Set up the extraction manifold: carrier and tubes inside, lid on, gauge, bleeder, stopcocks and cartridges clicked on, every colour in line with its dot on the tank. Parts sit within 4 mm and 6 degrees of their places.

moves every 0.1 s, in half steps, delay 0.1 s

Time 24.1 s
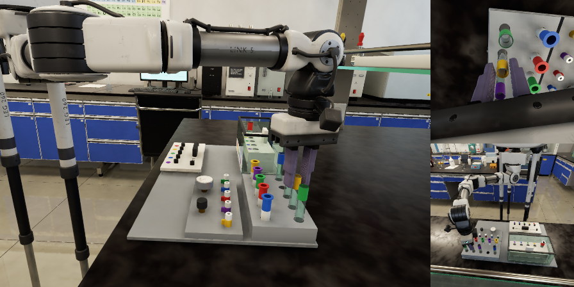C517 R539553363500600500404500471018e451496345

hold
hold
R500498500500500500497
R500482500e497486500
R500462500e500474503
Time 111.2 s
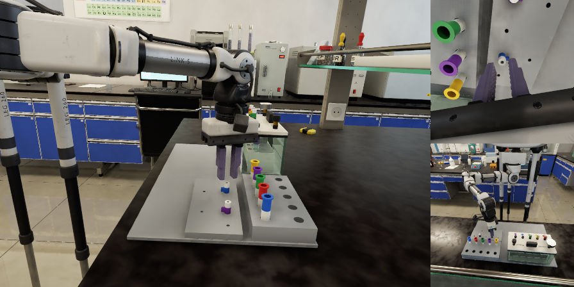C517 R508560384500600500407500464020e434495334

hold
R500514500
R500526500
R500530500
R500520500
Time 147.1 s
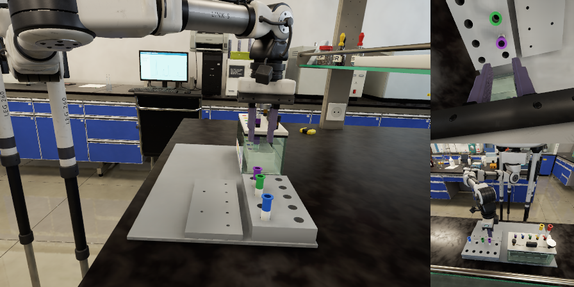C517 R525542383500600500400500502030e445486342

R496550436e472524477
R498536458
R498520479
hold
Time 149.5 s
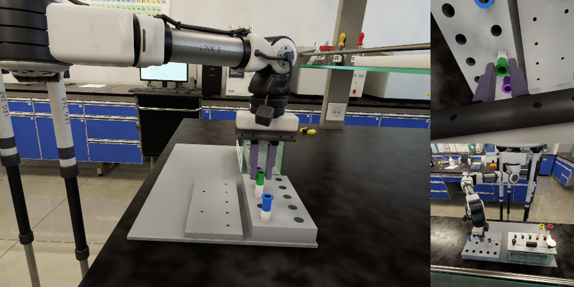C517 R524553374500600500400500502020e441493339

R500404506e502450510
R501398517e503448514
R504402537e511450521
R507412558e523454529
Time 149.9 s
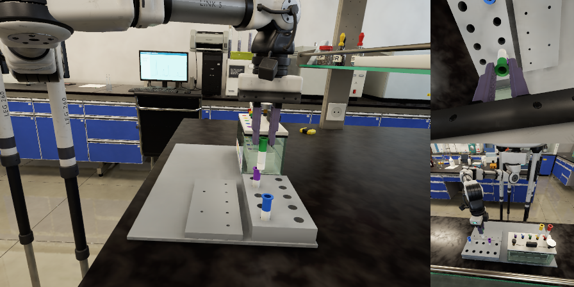C517 R524532377500600500400500502020e442481342

R506426576e533464535
R505438589e534466540
R507450596e539470544
R506460600e542476546
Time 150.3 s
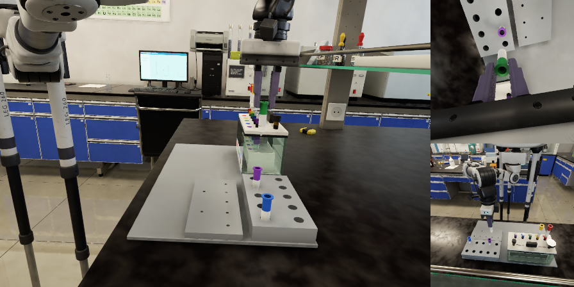C517 R526518394500600499400500502020e449474350

R507470604e543480550
R508476607e542480555
R508480607e544484559
R506486609e545490560
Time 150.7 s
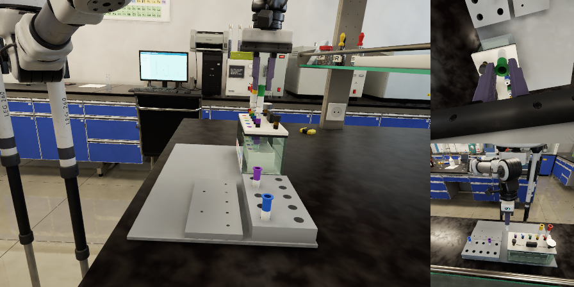C517 R528513415500600499400500502020e458470361

R506494606e544494562
R507498602e540494563
R507504587e532496557
R504508564
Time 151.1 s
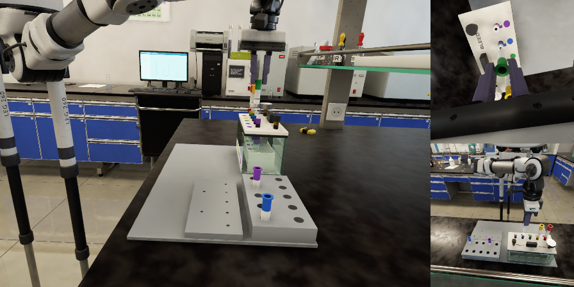C517 R529512436500600499400500502020e467468373

R503508538
R502506515
hold
hold
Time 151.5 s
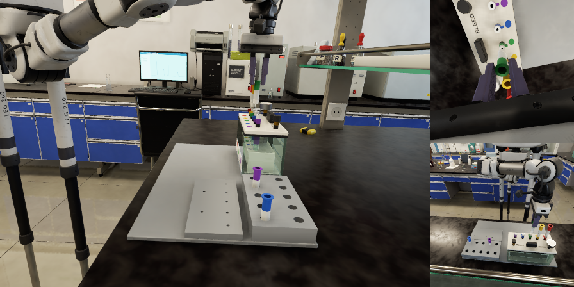C517 R530513441500600500400500502020e469469377

hold
R500502500
R500508500
R500512500
R500512497
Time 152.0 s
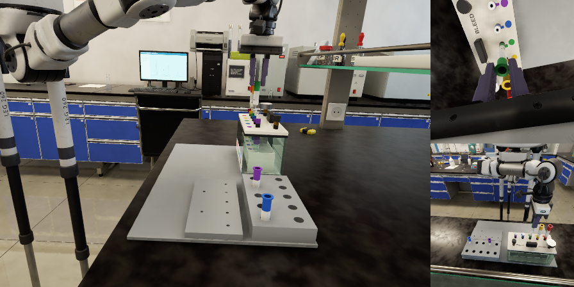C517 R530515441500600500400500502020e469470376

R500512497
R500514500
R500516500
R500520500
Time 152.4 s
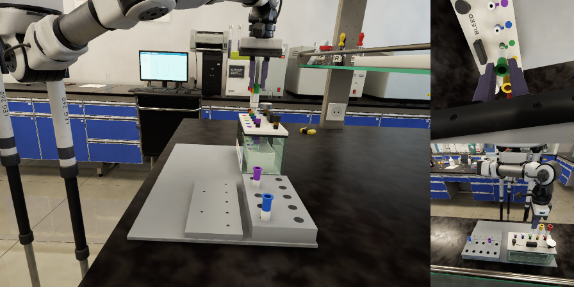C517 R530516441500600500400500502020e469470376

R501522499
R501526499
R501524499
R500526500
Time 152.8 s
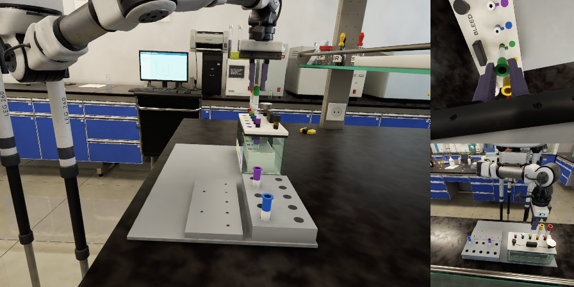C517 R530517441501600500400501502020e469471375

R501532499
R503502500
hold
R503502500500500500500
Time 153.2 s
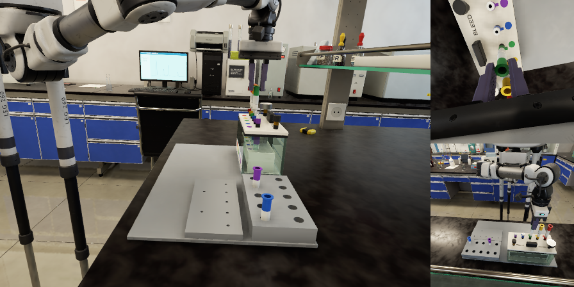C517 R530517441500600500400500502020e469472375

hold
hold
hold
R501500499
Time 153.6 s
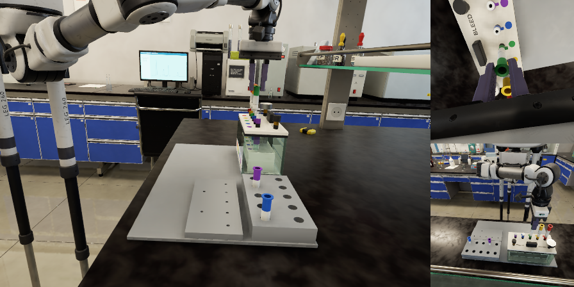C517 R530517441500600500400500502020e469472375

R501498499500500500500
hold
hold
R500498500
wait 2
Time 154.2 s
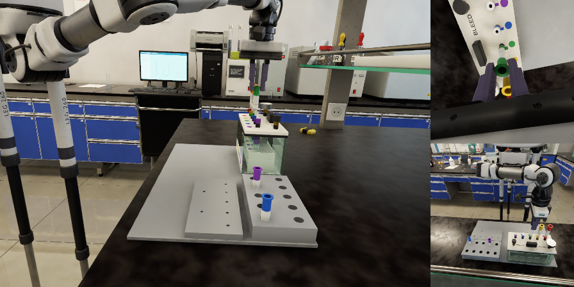C517 R530517440499600500400499502020e469472375

hold
R500500500500500500510
hold
hold
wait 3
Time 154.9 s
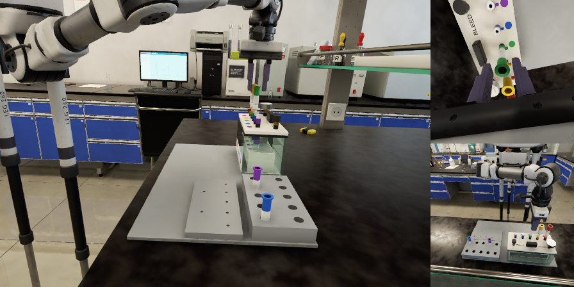C517 R530517440499600500400499502030e469472375

R500498500
R500484500
R500466497
R499458480e488478495
R497464459e481480480
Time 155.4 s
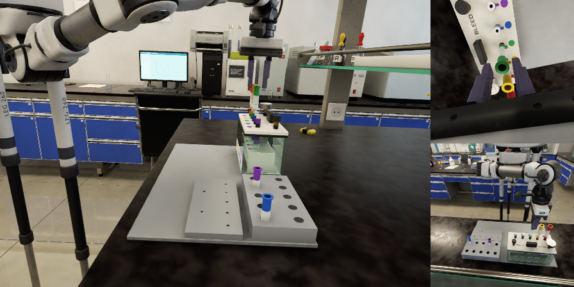C517 R530513440500600500400500502030e468470376

R495484428e471492455
R494504405e463504439
R497522391e459514430
R495530390e457520431
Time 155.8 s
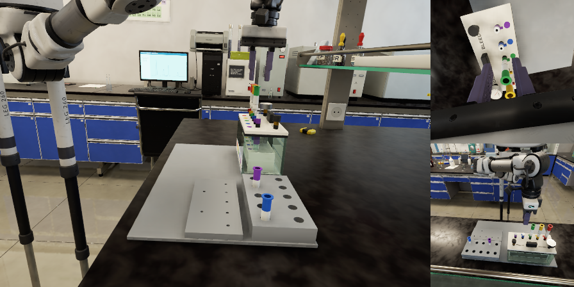C517 R529511425500600500400500502030e461470364

R495534393e456522435
R493538396e456524441
R494540397e458528445
R494544397e458530448
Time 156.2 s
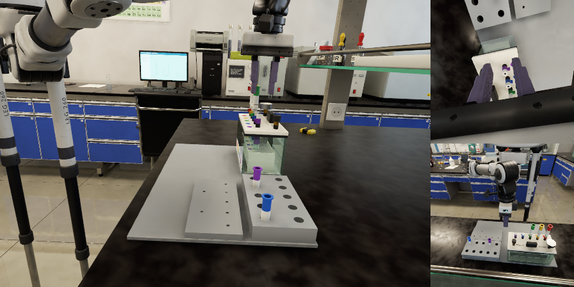C517 R527518403500600500400500502030e452475352

R495546395499500499500e457526452
R494550397e460526458
R494552400e462528462
R494554403e462532465
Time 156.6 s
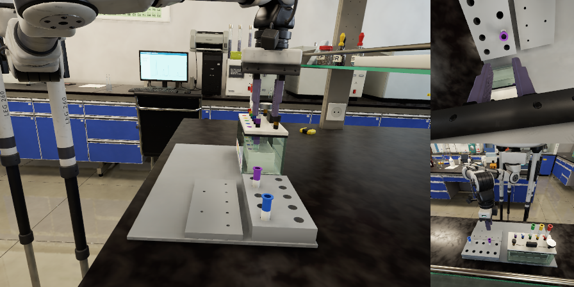C517 R526528382500600500400500502030e444480343

R494556403e466532469
R494560405e470534473
R496564412e471536476
R495566422e475538480
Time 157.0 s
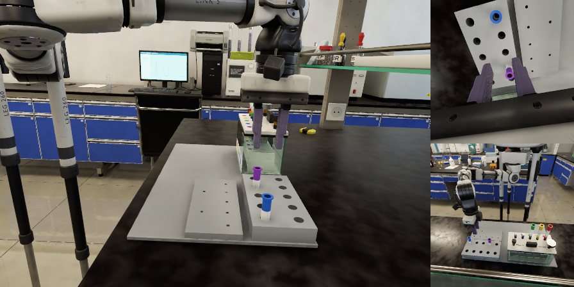C517 R524539363500600500400500502030e437487337

R496556445e485532486
R499544469e493520493
R501526487
R500510494
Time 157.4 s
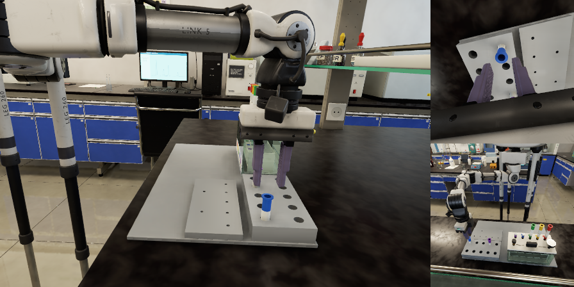C517 R524550353500600500400500502030e435492336

hold
hold
hold
R501516501
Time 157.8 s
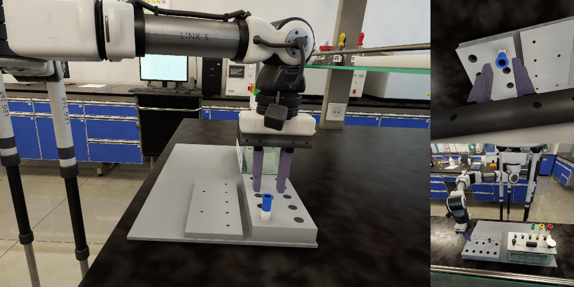C517 R523551352500600500400500502030e435492336

R501530501
R499534501
R500522500
R500512500
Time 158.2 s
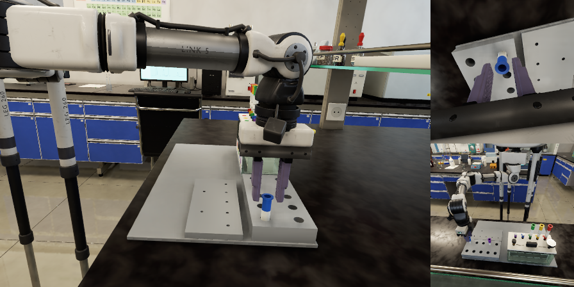C517 R523556352500600500400500502030e435495335

R500504500
hold
R500500500500500500470
hold
R500500500
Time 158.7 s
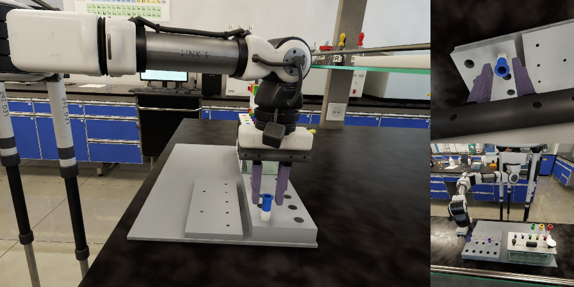C517 R524557353500600500400500502030e435496335

hold
hold
hold
R500496500
R500480500
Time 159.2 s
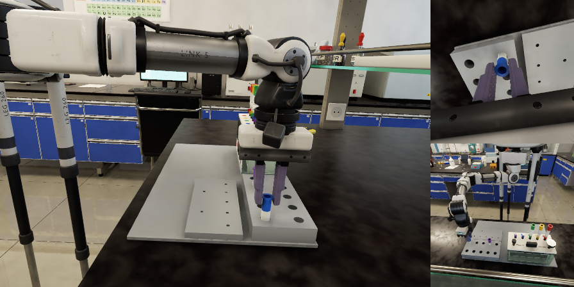C517 R523556352500600500400500502020e435496335

R500458500
R500428500e499458504
R500404506e503446508
R504396528e511444515
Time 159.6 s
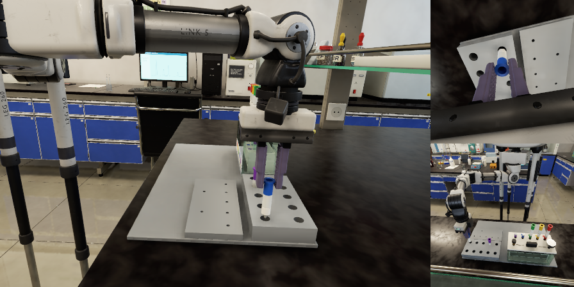C517 R523546352500600500400500502020e435492336

R504404555e518454519
R505420580e524458524
R506434595e531462528
R506444603e535466532
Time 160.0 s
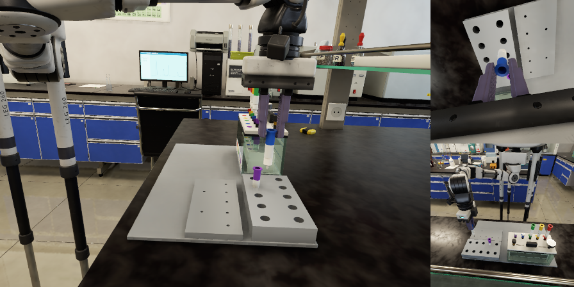C517 R525526367500600499400500502020e440480341

R508452607e540470536
R506460612e541472541
R506464612e544476543
R508468613e545480546
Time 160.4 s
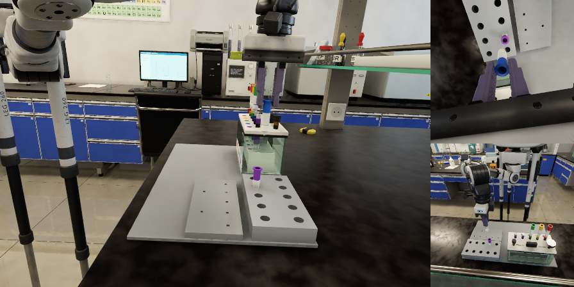C517 R526517389500600499400500502020e448474348

R508472613e546480550
R506478614e546480556
R505482616e546484559
R506488614e547490562
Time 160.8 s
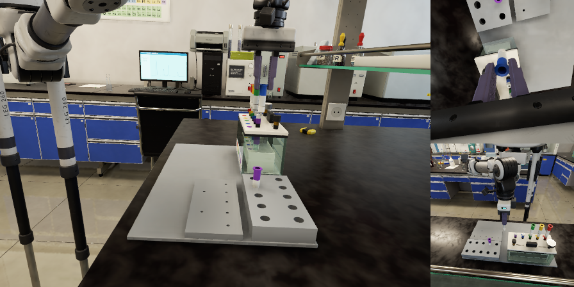C517 R528512412500600499400500502020e457470360

R508494607e544494562
R505504583e535500548
R504512555e521502530
R501512525
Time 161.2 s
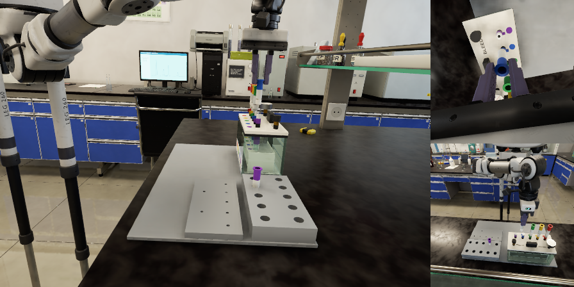C517 R530513430500600499400500502020e465469370

hold
hold
hold
R500502500
R500508503
